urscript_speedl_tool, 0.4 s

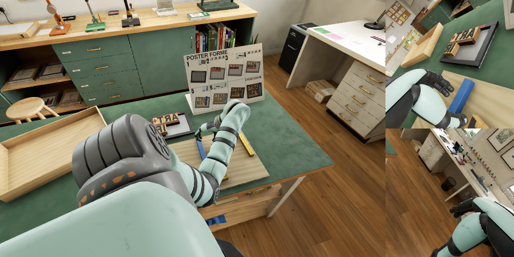R 461 414 -85, 0 100 0, 88 0 48, 81, tips 13 -10 103, 18 89 104, 3 90 105. L 41 607 500, -1 100 1, 99 1 -16, 43, tips 13 -12 104, 18 -67 105, 4 -68 105. Base. Head 61 46. Camera 1475, -2 73 68, 100 3 0

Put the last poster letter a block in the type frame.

speedl(in_tool([-0.001, 0.000, 0.000, 0.00, 0.00, 0.00]), a=5) # right
rq_move(0) # right
set_thumb([0.000, 0.000, 0.000]) # right
set_index([0.000, 0.000, 0.000]) # right
set_middle([0.000, 0.000, 0.000]) # right
speedl(in_tool([-0.033, 0.086, -0.003, -0.05, -0.01, -0.44]), a=5) # left
rq_move(119) # left
set_thumb([0.000, 0.000, 0.000]) # left
set_index([0.000, 0.000, 0.000]) # left
set_middle([0.000, 0.000, 0.000]) # left
set_base([0.000, 0.000, 0.000])
set_head([0.00, 0.00])
